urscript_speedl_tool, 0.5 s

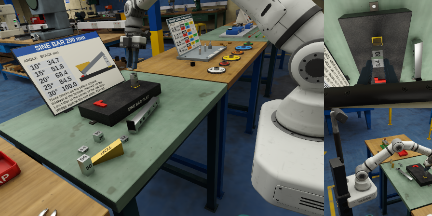R -155 243 871, -17 95 -26, 83 0 -56, 23. Base. Camera 389, -5 47 88, 100 10 0

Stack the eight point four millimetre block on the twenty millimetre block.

speedl(in_tool([0.007, 0.000, 0.011, 0.02, 0.00, -0.01]), a=5)
rq_move(254)
set_base([0.000, 0.000, 0.000])
